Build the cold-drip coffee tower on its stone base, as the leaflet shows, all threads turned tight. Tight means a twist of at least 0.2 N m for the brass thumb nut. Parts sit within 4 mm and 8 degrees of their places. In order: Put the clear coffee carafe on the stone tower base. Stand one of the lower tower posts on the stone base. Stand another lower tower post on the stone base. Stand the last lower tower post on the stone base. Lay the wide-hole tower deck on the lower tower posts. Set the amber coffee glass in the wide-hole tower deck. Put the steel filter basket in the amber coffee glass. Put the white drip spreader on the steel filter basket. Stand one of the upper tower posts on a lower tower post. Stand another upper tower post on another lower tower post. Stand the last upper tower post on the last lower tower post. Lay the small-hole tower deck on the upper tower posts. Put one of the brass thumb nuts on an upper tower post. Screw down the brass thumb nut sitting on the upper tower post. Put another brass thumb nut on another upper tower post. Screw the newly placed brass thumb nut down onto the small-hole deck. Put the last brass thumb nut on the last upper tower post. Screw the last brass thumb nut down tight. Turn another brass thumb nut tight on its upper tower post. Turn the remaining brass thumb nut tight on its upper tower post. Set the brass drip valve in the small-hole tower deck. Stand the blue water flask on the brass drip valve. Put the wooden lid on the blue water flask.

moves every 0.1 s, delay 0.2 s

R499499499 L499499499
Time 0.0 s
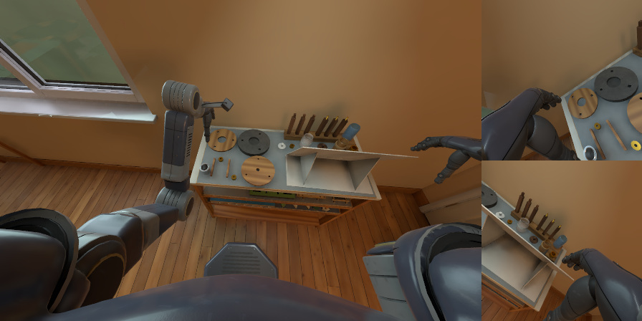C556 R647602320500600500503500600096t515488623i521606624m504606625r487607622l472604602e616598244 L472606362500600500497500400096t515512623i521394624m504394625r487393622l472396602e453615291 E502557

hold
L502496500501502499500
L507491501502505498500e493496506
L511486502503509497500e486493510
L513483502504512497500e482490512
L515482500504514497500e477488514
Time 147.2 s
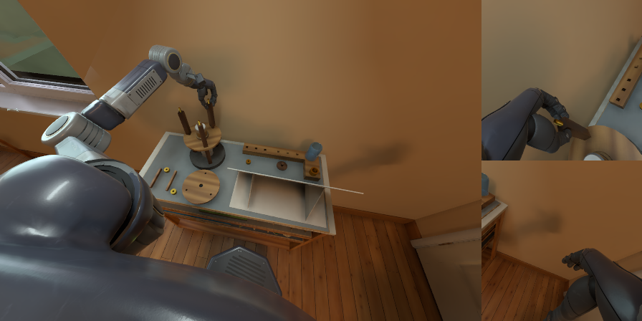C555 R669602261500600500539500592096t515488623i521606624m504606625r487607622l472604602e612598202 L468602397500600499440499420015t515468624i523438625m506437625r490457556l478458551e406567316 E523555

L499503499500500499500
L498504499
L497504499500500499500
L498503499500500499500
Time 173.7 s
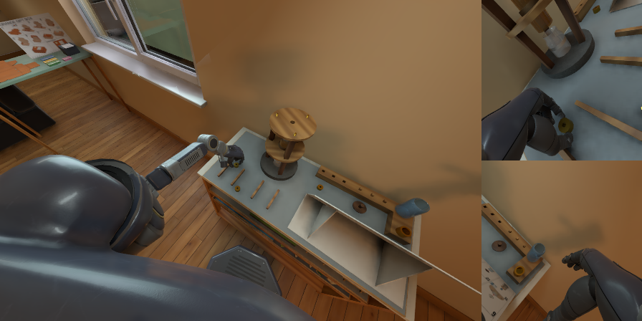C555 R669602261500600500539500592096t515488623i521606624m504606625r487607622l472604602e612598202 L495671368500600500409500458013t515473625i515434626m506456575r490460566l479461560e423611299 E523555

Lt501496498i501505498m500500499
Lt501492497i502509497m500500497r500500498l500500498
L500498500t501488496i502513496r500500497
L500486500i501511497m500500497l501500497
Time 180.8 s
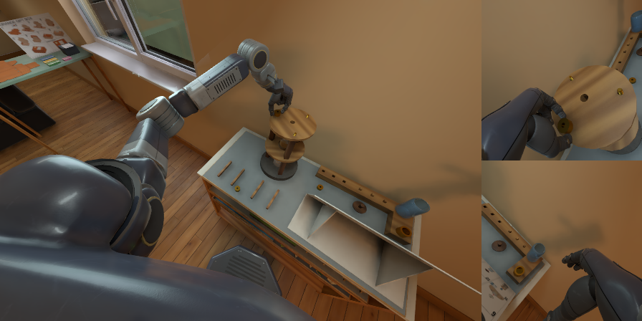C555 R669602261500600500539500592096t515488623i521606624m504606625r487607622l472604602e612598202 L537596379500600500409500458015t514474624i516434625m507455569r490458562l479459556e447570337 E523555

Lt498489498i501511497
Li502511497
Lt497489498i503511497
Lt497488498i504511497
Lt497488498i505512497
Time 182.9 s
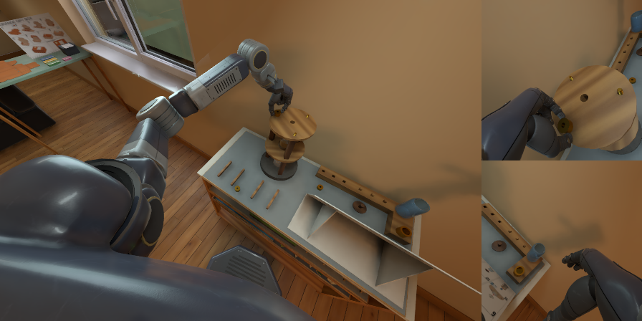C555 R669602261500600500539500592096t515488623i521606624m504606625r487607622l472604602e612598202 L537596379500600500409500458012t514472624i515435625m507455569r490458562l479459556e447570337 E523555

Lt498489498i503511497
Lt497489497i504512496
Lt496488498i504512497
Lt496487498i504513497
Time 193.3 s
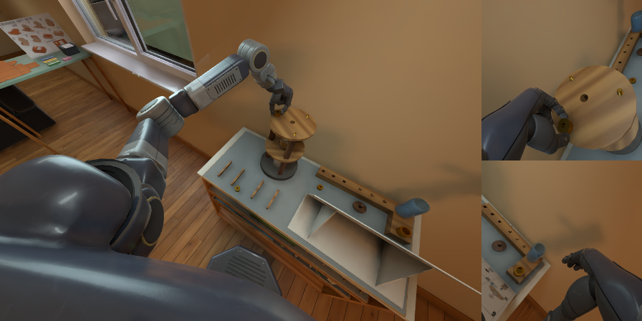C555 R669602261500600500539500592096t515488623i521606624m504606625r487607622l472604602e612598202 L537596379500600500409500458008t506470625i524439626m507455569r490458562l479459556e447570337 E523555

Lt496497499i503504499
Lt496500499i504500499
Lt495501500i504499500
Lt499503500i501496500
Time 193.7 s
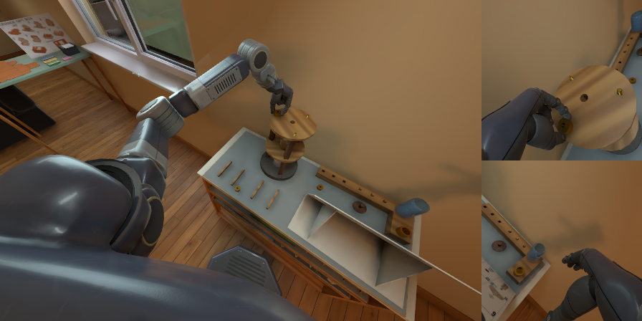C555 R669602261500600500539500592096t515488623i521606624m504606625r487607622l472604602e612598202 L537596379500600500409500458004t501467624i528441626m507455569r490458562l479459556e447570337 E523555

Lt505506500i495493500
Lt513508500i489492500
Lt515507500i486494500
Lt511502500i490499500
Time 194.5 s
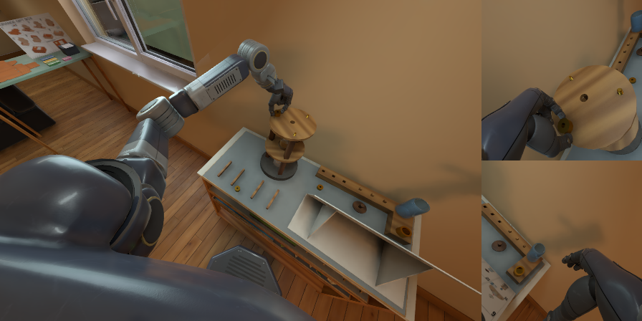C555 R669602261500600500539500592096t515488623i521606624m504606625r487607622l472604602e612598202 L537596379500600500409500458013t514473624i516435625m507455569r490458562l479459556e447570337 E523555

Lt498489498i503511497
Lt497489497i504511496
Lt496488497i504512496
Lt496487498i504512497
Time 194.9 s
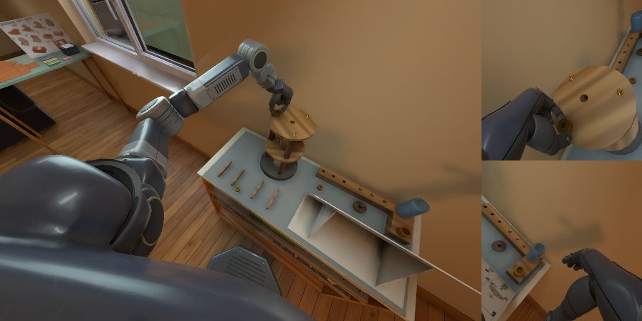C555 R669602261500600500539500592096t515488623i521606624m504606625r487607622l472604602e612598202 L537596379500600500409500458011t513472624i516437626m507455569r490458562l479459556e447570337 E523555

Lt497486498i504513497
Lt498485498i504513497
Lt499485498i502514497
Li499513496
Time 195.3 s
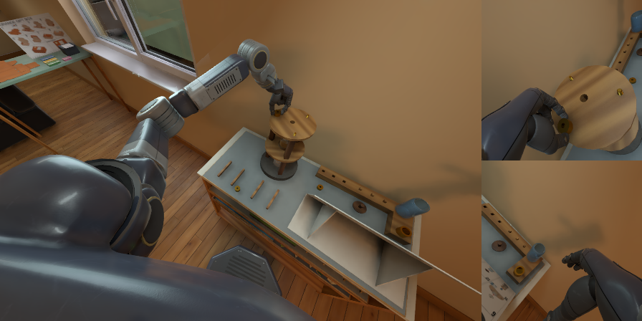C555 R669602261500600500539500592096t515488623i521606624m504606625r487607622l472604602e612598202 L537596379500600500409500458008t506470624i524438626m507455569r490458562l479459556e447570337 E523555

Lt496499500i502502500
Lt496501500i504499500
Lt497503500i503497500
Lt502505500i498494500
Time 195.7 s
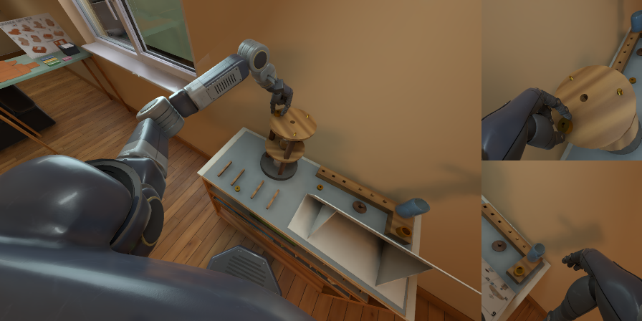C555 R669602261500600500539500592096t515488623i521606624m504606625r487607622l472604602e612598202 L537596379500600500409500458004t500467624i529441626m507455569r490458562l479459556e447570337 E523555

Lt509508500i491492500
Lt514507500i486493500
Lt513504499i488497499
Lt508498499i493503499
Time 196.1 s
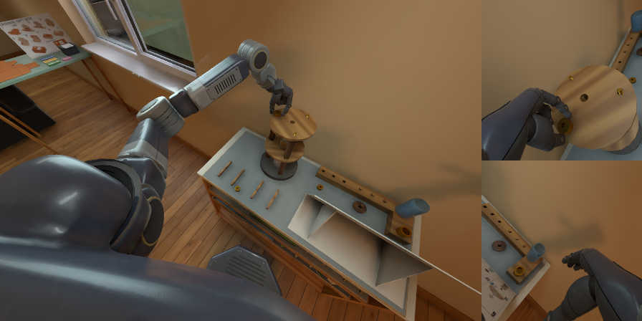C555 R669602261500600500539500592096t515488623i521606624m504606625r487607622l472604602e612598202 L537596379500600500409500458013t504473624i525434626m507455569r490458562l479459556e447570337 E523555

Lt504491498i498509498
Lt502488498i501513498
Lt499489498
Li502512497
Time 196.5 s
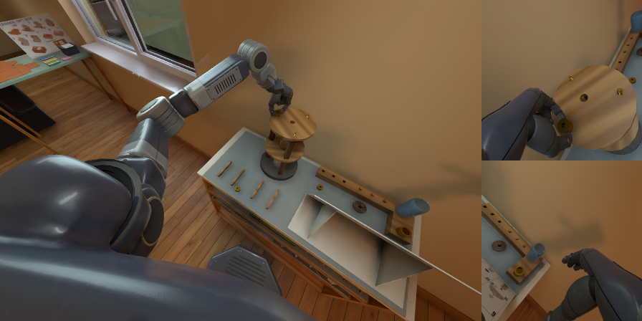C555 R669602261500600500539500592096t515488623i521606624m504606625r487607622l472604602e612598202 L537596379500600500409500458012t514472624i515435625m507455569r490458562l479459556e447570337 E523555

Lt497489498i503511497
Lt497488498i504512497
Lt496487498i505512497
Lt497486498i505513497
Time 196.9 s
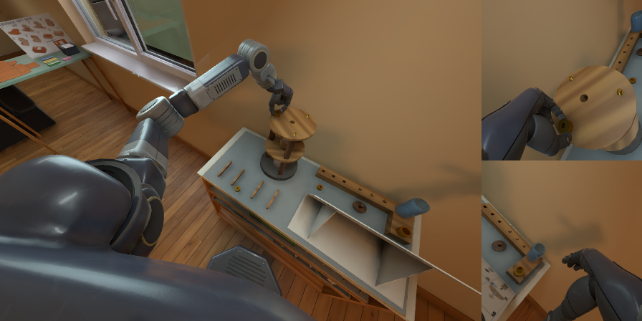C555 R669602261500600500539500592096t515488623i521606624m504606625r487607622l472604602e612598202 L537596379500600500409500458011t512472624i517436626m507455569r490458562l479459556e447570337 E523555

Lt498485498i504514497
Lt499485498i502514496
Li499514496
Lt497497499i502503499
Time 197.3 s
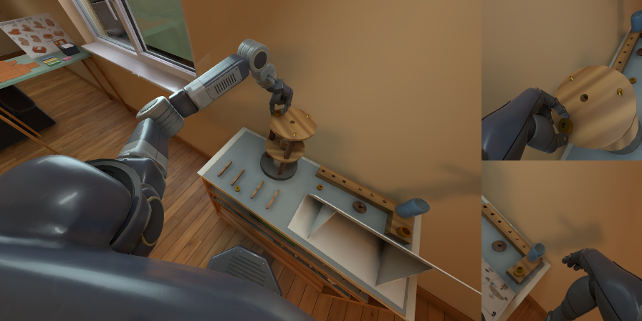C555 R669602261500600500539500592096t515488623i521606624m504606625r487607622l472604602e612598202 L537596379500600500409500458007t505469625i526439626m507455569r490458562l479459556e447570337 E523555

Lt496501500i503500500
Lt496502500i503498500
Lt500504500i500496500
L498500500t507507500i494493500
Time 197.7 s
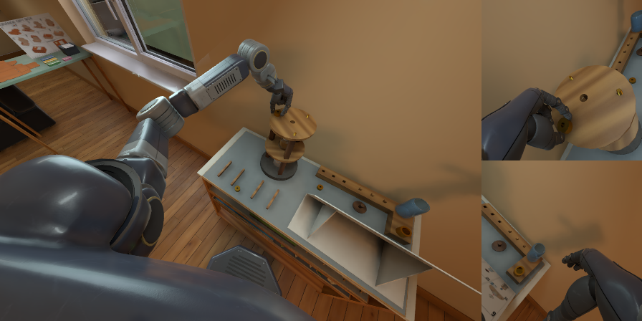C555 R669602261500600500539500592096t515488623i521606624m504606625r487607622l472604602e612598202 L537596379500600500409500458004t499467624i530441626m507455569r490458562l479459556e447570337 E523555

Lt513508500i488492500
Lt514506500i486494500
Lt510501499i491500499
Lt505494499i496507499
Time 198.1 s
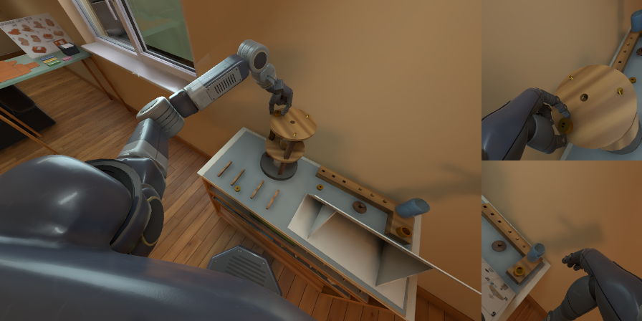C555 R669602261500600500539500592096t515488623i521606624m504606625r487607622l472604602e612598202 L537597379500600500409500458015t508474624i522433626m507455569r490458562l479459556e447570337 E523555

Lt502488498i500512498
Lt499488498i501513497
Li502512497
Lt498489498i503512497
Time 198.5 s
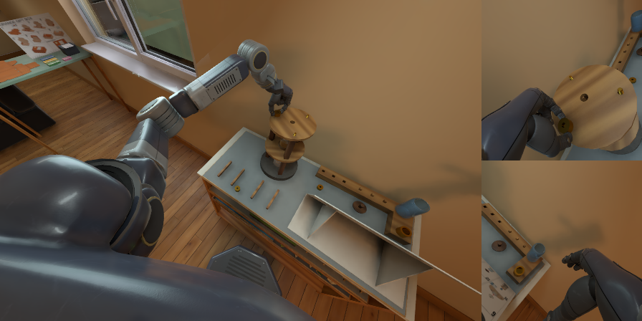C555 R669602261500600500539500592096t515488623i521606624m504606625r487607622l472604602e612598202 L537596379500600500409500458012t514472624i515435626m507455569r490458562l479459556e447570337 E523555

Lt498488498i504512497
Lt497487498i505513497
Lt497486497i505513496
L499500499t497486497i504514496
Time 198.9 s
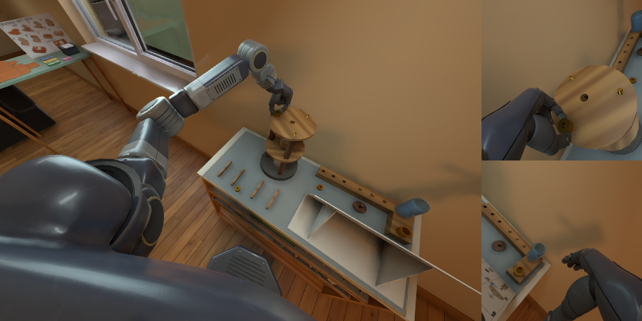C555 R669602261500600500539500592096t515488623i521606624m504606625r487607622l472604602e612598202 L537596379500600500409500458011t511472624i519436626m507455569r490458562l479459556e447570337 E523555

Lt499486498i502514496
Lt501486499i500514497
Lt497497500i502504500
Lt497500500i503501500
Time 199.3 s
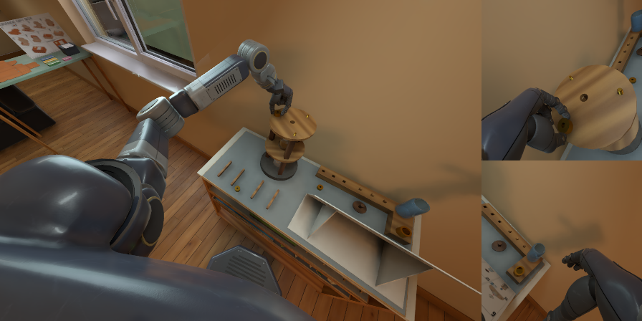C555 R669602261500600500539500592096t515488623i521606624m504606625r487607622l472604602e612598202 L537597379500600500409500458004t502467624i527441626m507455569r490458562l479459556e447570337 E523555

Lt496502500i504499500
Lt498503500i502497499
Lt504506500i497494500
Lt511508500i490492500
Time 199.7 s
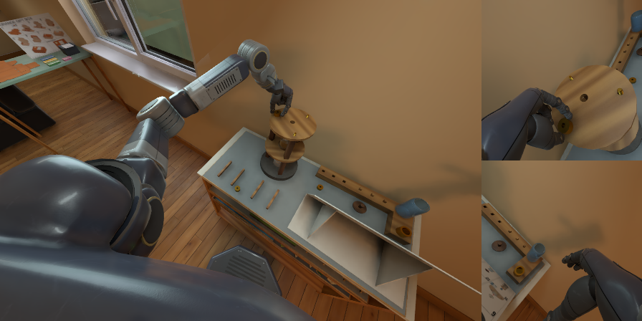C555 R669602261500600500539500592096t515488623i521606624m504606625r487607622l472604602e612598202 L537597379500600500409500458005t498468624i531440626m507455569r490458562l479459556e447570337 E523555

Lt515507500i486493500
Lt512503500i489498500
Lt507496499i494504499
Lt503490498i499511498
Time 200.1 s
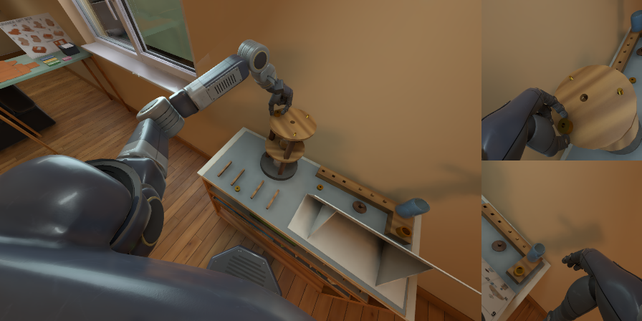C555 R669602261500600500539500592096t515488623i521606624m504606625r487607622l472604602e612598202 L537597379500600500409500458017t512475624i518432626m507455569r490458562l479459556e447570337 E523555

Lt501487498i500513498
Lt498489498i501512498
Li503511497
Lt497489497
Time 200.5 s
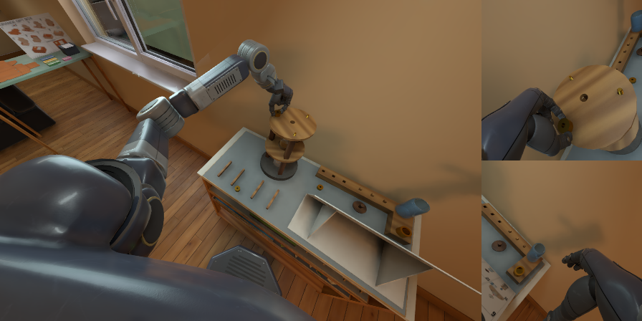C555 R669602261500600500539500592096t515488623i521606624m504606625r487607622l472604602e612598202 L537596379500600500409500458011t514472624i515436626m507455569r490458562l479459556e447570337 E523555

Lt497488497i504512496
Lt497487498i504512497
Lt497486498i504512497
Lt498486498i503513497
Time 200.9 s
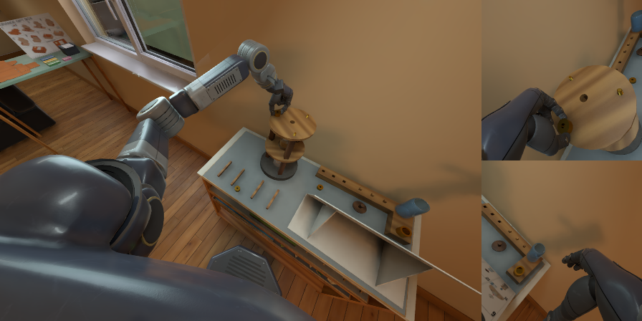C555 R669602261500600500539500592096t515488623i521606624m504606625r487607622l472604602e612598202 L537597379500600500409500458010t509471624i520437626m507455569r490458562l479459556e447570337 E523555

Lt500486498i502513497
Lt501487498
Lt496498500i503502500
Lt495501500i504499500
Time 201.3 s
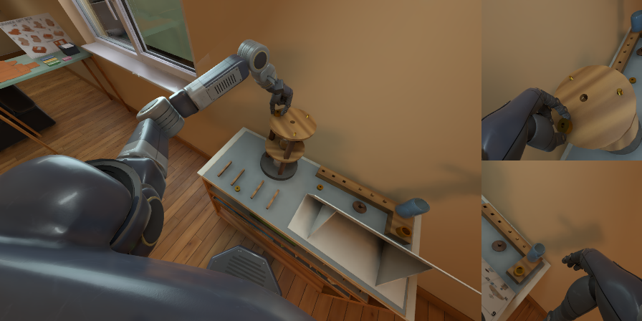C555 R669602261500600500539500592096t515488623i521606624m504606625r487607622l472604602e612598202 L537596379500600500409500458003t502466624i527441626m507455569r490458562l479459556e447570337 E523555

Lt497503500i504498499
Lt501505500i499495499
Lt508508500i492492500
Lt514508500i487492500
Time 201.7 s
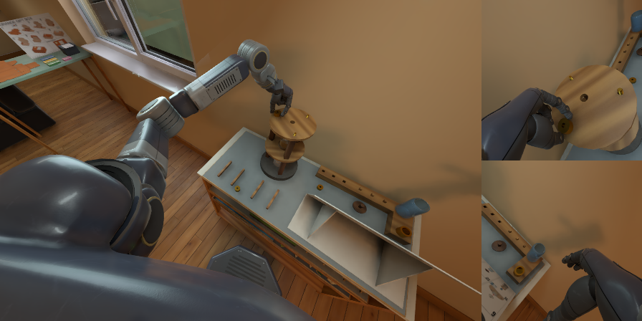C555 R669602261500600500539500592096t515488623i521606624m504606625r487607622l472604602e612598202 L537597379500600500409500458006t499468624i531440625m507455569r490458562l479459556e447570337 E523555

Lt514506500i487495500
Lt509499499i492502499
Lt504492499i497508499
Lt502487498i501513498
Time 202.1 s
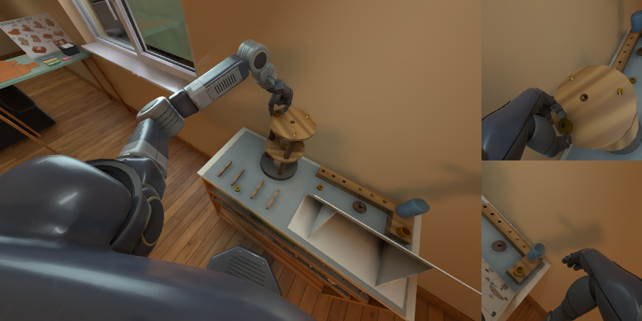C555 R669602261500600500539500592096t515488623i521606624m504606625r487607622l472604602e612598202 L537597379500600500409500458017t514475624i516433625m507455569r490458562l479459556e447570337 E523555

Lt499489498i502512498
Lt498490498
Lt497489497i502511497
Lt497488498i504511497
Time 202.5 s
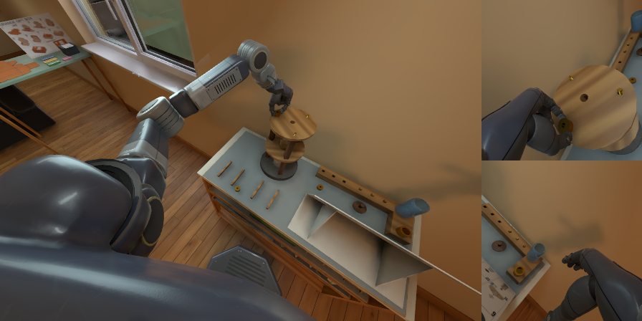C555 R669602261500600500539500592096t515488623i521606624m504606625r487607622l472604602e612598202 L537596379500600500409500458011t514472624i516437626m507455569r490458562l479459556e447570337 E523555

Lt497488498i505512497
Lt497487498i505512497
Lt497486498i503513497
Lt499486498i502513497
